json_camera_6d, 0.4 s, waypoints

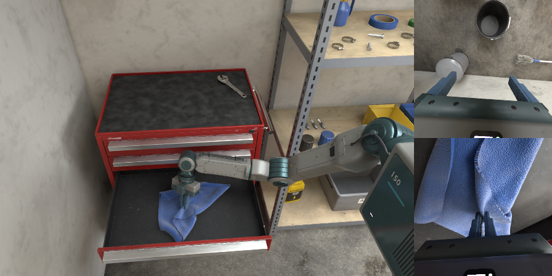R -95 281 1290, -9 92 38, 86 27 -44, 6. L -114 609 680, 0 74 68, 8 67 -74, 110. Camera 1779, 0 -74 -68
{"right": {"position": [-0.095, 0.281, 1.290], "rotation": [0.507, -0.287, 0.813, 0.857, 0.270, -0.439], "gripper": 0.006}, "left": {"position": [-0.114, 0.609, 0.680], "rotation": [0.997, -0.056, 0.054, 0.077, 0.673, -0.736], "gripper": 0.110}}

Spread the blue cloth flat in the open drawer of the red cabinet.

{"right": {"position": [-0.095, 0.279, 1.288], "rotation": [0.504, -0.285, 0.815, 0.858, 0.278, -0.433], "gripper": 0.040}, "left": {"position": [-0.115, 0.610, 0.680], "rotation": [0.997, -0.055, 0.055, 0.078, 0.673, -0.735], "gripper": 0.110}}
